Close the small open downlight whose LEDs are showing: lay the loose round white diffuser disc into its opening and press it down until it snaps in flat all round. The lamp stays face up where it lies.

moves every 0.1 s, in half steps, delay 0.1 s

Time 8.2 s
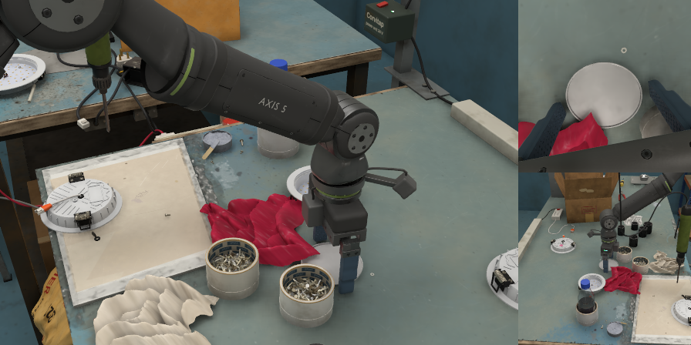C536 R522663419500600500523500403104

R500500500500500500482
hold
hold
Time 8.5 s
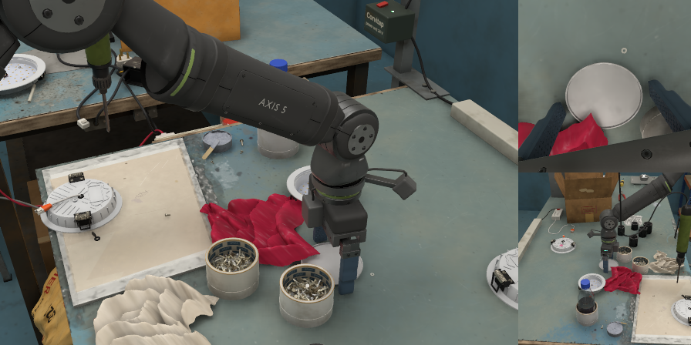C536 R522663419500600500523500403104

hold
hold
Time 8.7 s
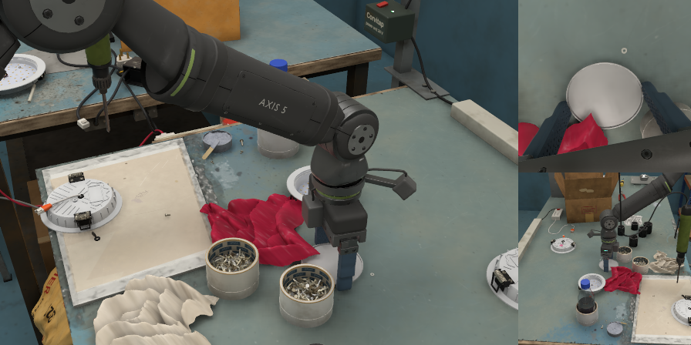C536 R522663419500600500523500403088

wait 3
R507498499
R517494498
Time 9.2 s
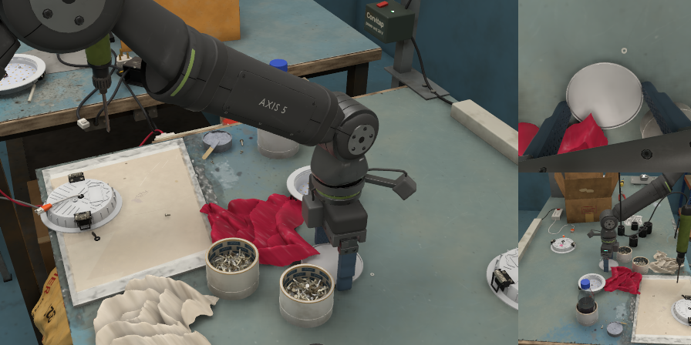C536 R522663419500600500523500403088

R531486499
R542478505
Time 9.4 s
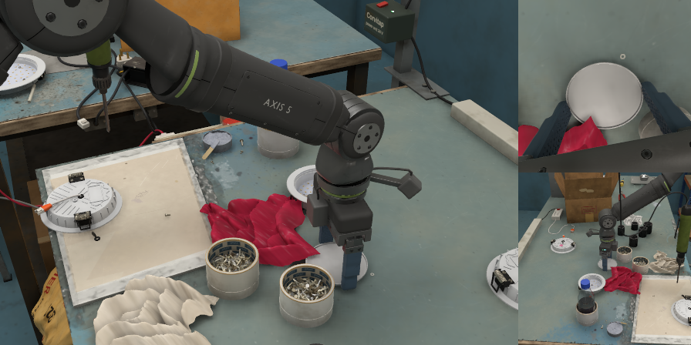C536 R525661419500600500523500403088

R543462518500494500500
R534446539501486499500
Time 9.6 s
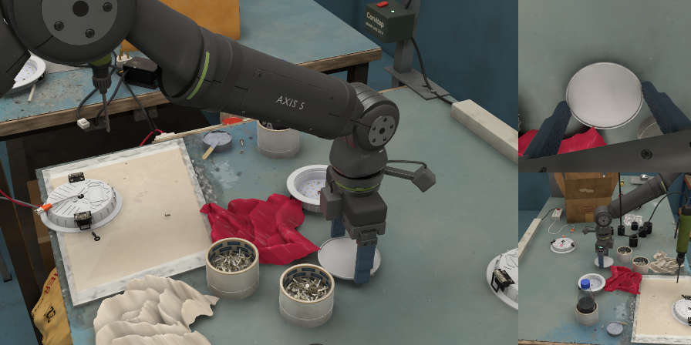C536 R529659420500600500523500403088

R513442563501482499500
R491452580500482500500
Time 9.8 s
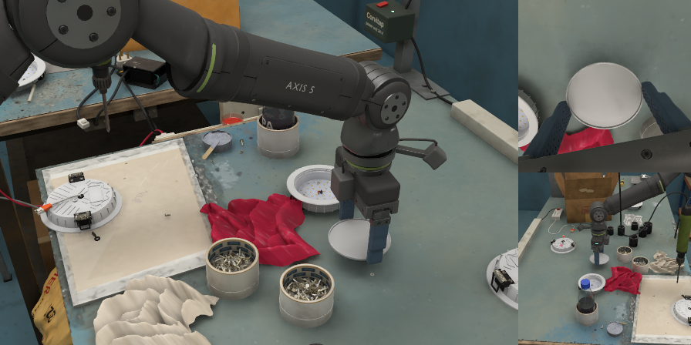C536 R532651427500600500531500405088

R476466591500484500500
R470478593500484500500
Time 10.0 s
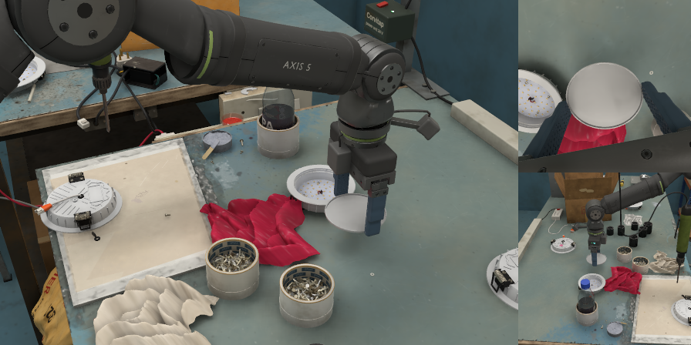C536 R530648434500600500535500406088

R469490592500482500500
R472498586500482500500
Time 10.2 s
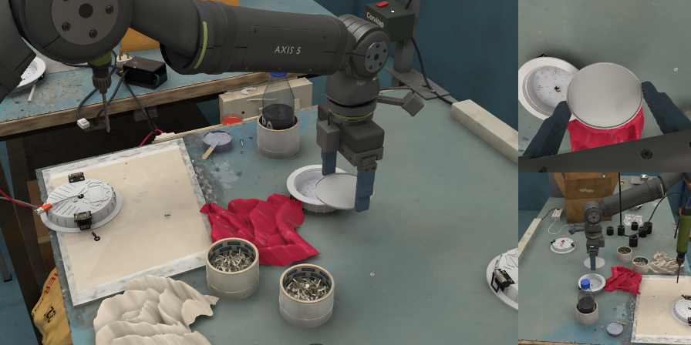C536 R527646444500600500541500409088

R477504574500484500500
R484506557500484500500
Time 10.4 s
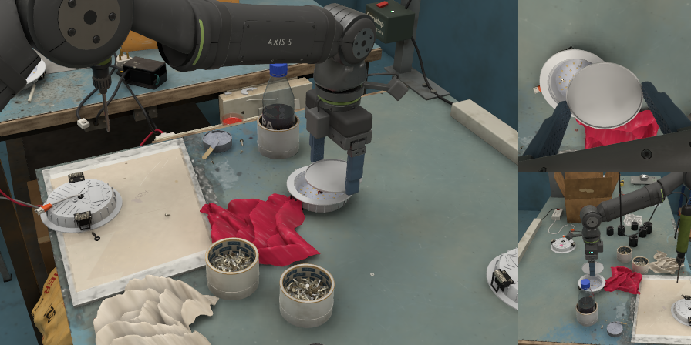C536 R524646455500600500548500412088

R489506542500488500500
R496504525
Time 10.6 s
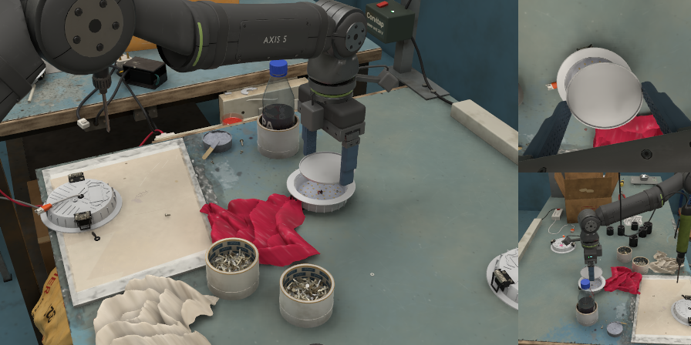C536 R522647460500600499553499415088

R499500511503498500500
hold
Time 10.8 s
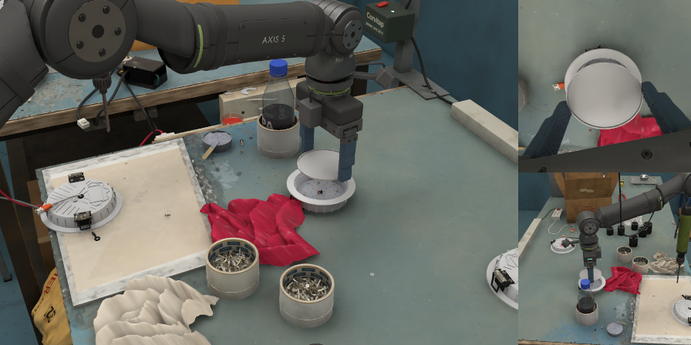C536 R522647461500600500553500415088

R500500500500500500500
hold
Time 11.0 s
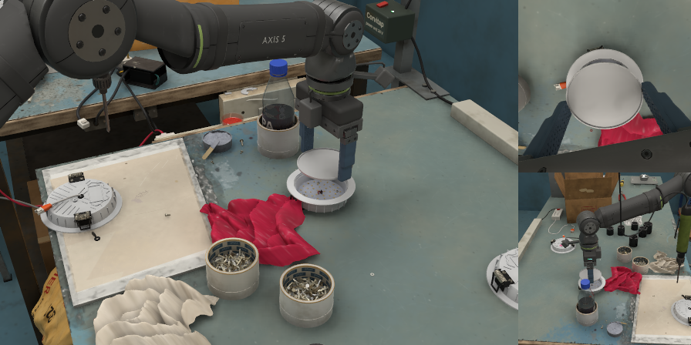C536 R522647461500600500553500415088

hold
R499512501503500495500
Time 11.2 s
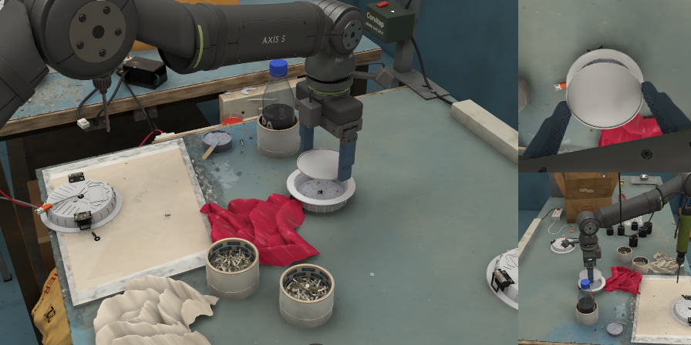C536 R522647461500600500553500415088

R497524500506500489500
R497530500508500488500
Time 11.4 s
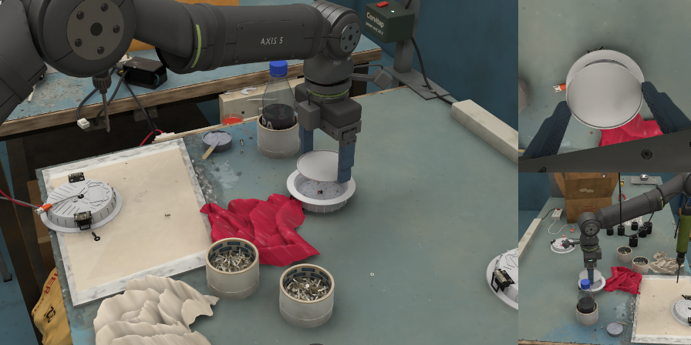C536 R522649462503600501553500415088

R499528499508500488500
R499524499
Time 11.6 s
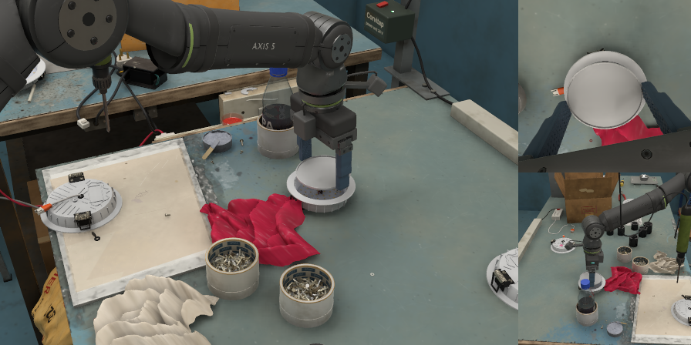C536 R522652461507600504553500415088

R500518500
R500514500
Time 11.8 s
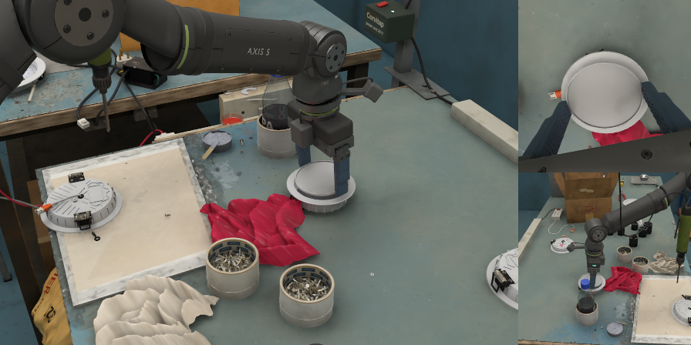C536 R522654461509599506553500415088

R500508500
R497504500
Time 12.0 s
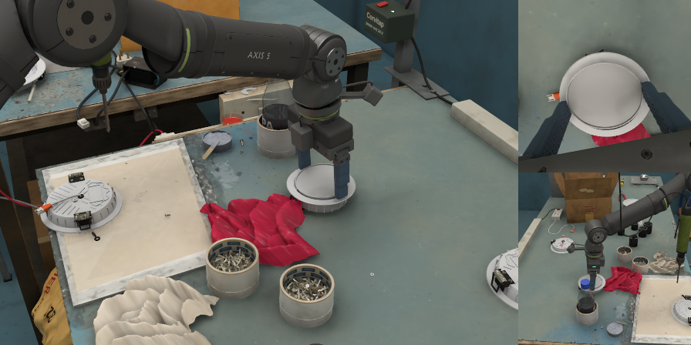C536 R522656461509599506553500415088

R496502498
R495500497
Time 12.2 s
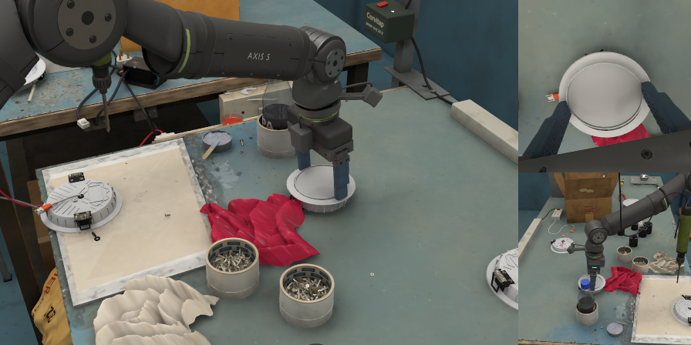C536 R521656461509599506553500415088

R496500496500500500509
hold
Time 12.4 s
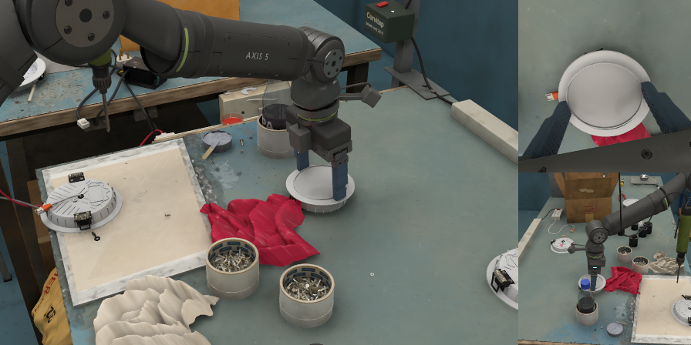C536 R521656461509599506553500415088

hold
hold
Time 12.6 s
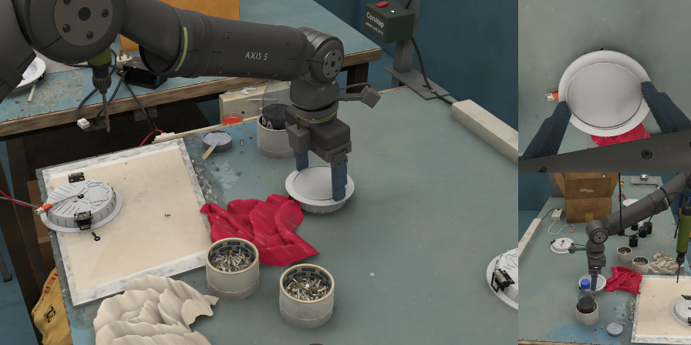C536 R521656461509599506553500415088

R500500500
hold
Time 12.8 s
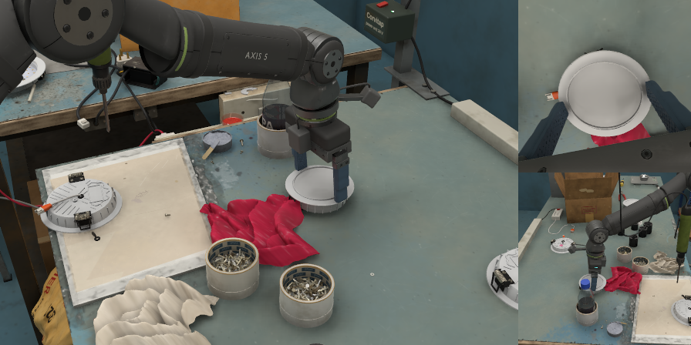C536 R521656461509599506553500415097

R500498500
R500492500
R500488500500500500464
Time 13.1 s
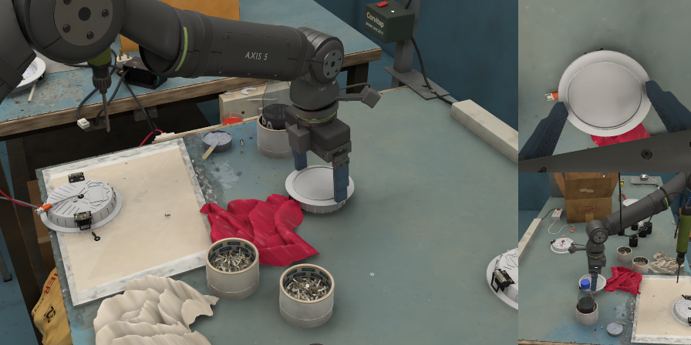C536 R521656461509599506553500415097

R500490500498500504500
R500494500495492507500
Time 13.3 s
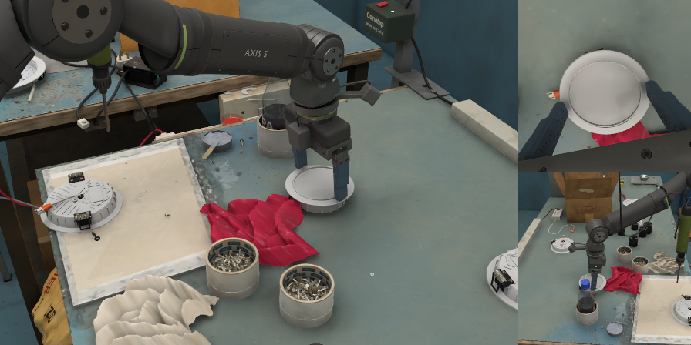C536 R521654461509599506553500415097

R500498500494454502500
R500498500493414498500
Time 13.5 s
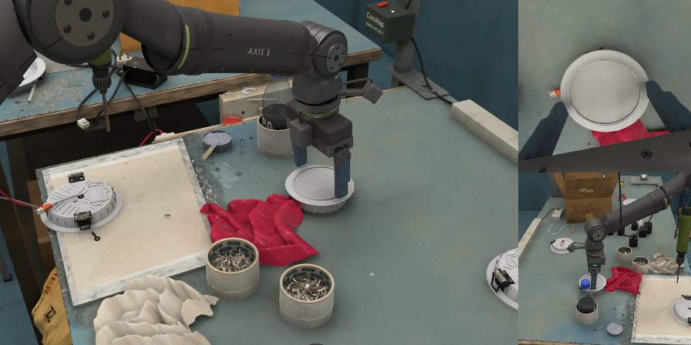C536 R521654461506600504559500419085

R500500500493396495500
R500500500493390495500
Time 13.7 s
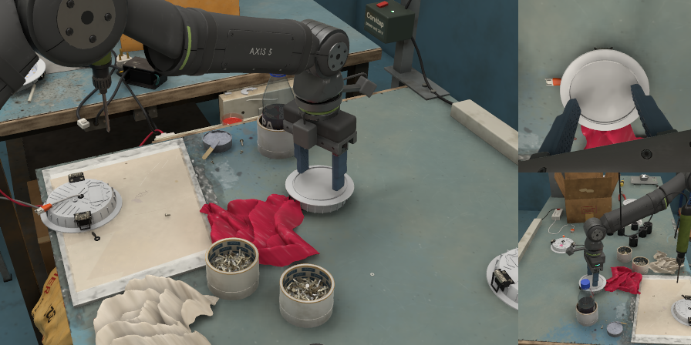C536 R521653461506600504583497445061

R500500500493388495500
R500500500495390497500
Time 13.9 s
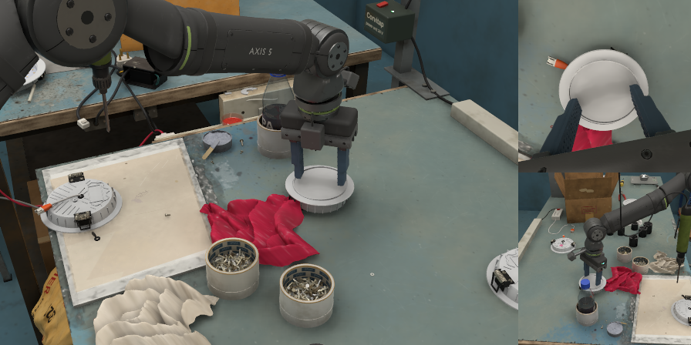C536 R521654461506600504596495473061

R500500500495392497500
R500500500493398495500
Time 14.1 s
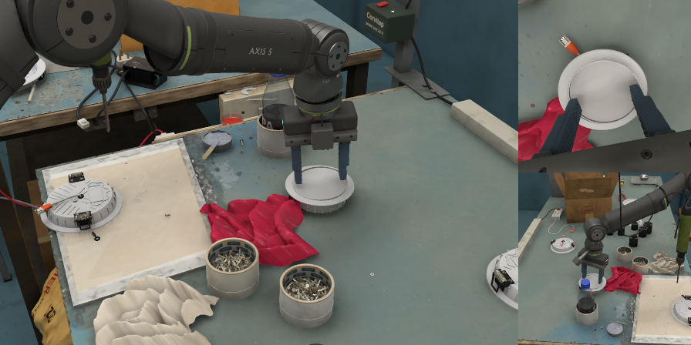C536 R521654461506600504597494524061

R500500500495436497500
R500500500499476499500
